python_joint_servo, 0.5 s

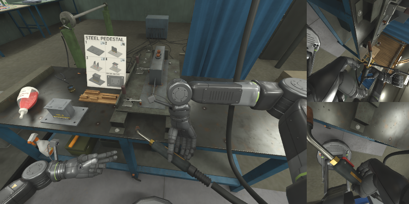R joints 88 40 -90 118 111 -98 121, 240 -104 181, -76 35 -54, 28 -58 -76, 31, tips 15 24 124, 21 69 126, 3 70 125, -12 70 122, -28 62 108. L joints -1 57 -27 110 -36 53 -122, 287 131 156, -11 -83 54, -29 55 78, 70, tips 15 -4 125, 24 -89 125, 6 -90 125, -10 -40 66, -21 -39 60. Torso joints 264. Base. Head -8 42. Camera 75 -9 610, 71 -11 -70, -14 -99 1
right.servo_j([1.543, 0.692, -1.567, 2.054, 1.939, -1.718, 2.120])
right.gripper.move(0.031)
right.move_thumb(0.015, 0.024, 0.124)
right.move_index(0.021, 0.069, 0.126)
right.move_middle(0.003, 0.070, 0.125)
right.move_ring(-0.012, 0.070, 0.122)
right.move_little(-0.028, 0.062, 0.108)
left.servo_j([-0.022, 0.993, -0.473, 1.927, -0.626, 0.923, -2.129])
left.gripper.move(0.070)
left.move_thumb(0.015, -0.004, 0.125)
left.move_index(0.024, -0.089, 0.125)
left.move_middle(0.006, -0.090, 0.125)
left.move_ring(-0.010, -0.040, 0.066)
left.move_little(-0.021, -0.039, 0.060)
torso.move(0.264)
base.move(0.000, 0.000, 0.000)
head.move(-0.140, 0.735)

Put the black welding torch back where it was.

right.servo_j([1.547, 0.689, -1.566, 2.054, 1.946, -1.721, 2.131])
right.gripper.move(0.015)
right.move_thumb(0.021, 0.066, 0.106)
right.move_index(0.021, 0.043, 0.116)
right.move_middle(0.004, 0.054, 0.119)
right.move_ring(-0.012, 0.063, 0.120)
right.move_little(-0.027, 0.061, 0.108)
left.servo_j([-0.027, 0.995, -0.469, 1.928, -0.622, 0.924, -2.133])
left.move_index(0.024, -0.090, 0.126)
base.move(-0.028, -0.119, 0.001)
